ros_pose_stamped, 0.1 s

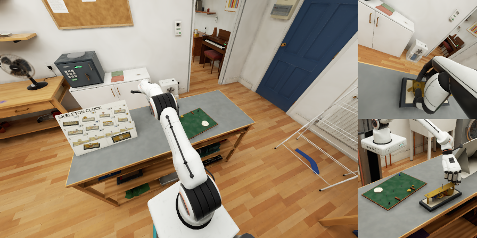R 894 -128 86, 1 0 -100, 83 -56 1, 8, tips 16 45 154, 26 85 157, 9 64 89, -14 61 79, -31 60 72. Camera 13 114 783, 60 -36 -72, -52 -86 0
pose: {position: {x: 0.8939, y: -0.1283, z: 0.0858}, orientation: {x: 0.883, y: 0.470, z: 0.002, w: 0.002}}
gripper: {position: 0.0084}
thumb: {thumb_x: 0.0162, thumb_y: 0.0448, thumb_z: 0.1544}
index: {index_x: 0.0261, index_y: 0.0854, index_z: 0.1567}
middle: {middle_x: 0.0094, middle_y: 0.0636, middle_z: 0.0888}
ring: {ring_x: -0.0140, ring_y: 0.0609, ring_z: 0.0791}
little: {little_x: -0.0312, little_y: 0.0598, little_z: 0.0724}

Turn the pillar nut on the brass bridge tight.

pose: {position: {x: 0.8925, y: -0.1289, z: 0.0855}, orientation: {x: 0.885, y: 0.466, z: 0.002, w: 0.000}}
gripper: {position: 0.0092}
thumb: {thumb_x: 0.0169, thumb_y: 0.0440, thumb_z: 0.1537}
index: {index_x: 0.0261, index_y: 0.0869, index_z: 0.1561}
middle: {middle_x: 0.0094, middle_y: 0.0636, middle_z: 0.0887}
ring: {ring_x: -0.0143, ring_y: 0.0606, ring_z: 0.0791}
little: {little_x: -0.0307, little_y: 0.0597, little_z: 0.0725}
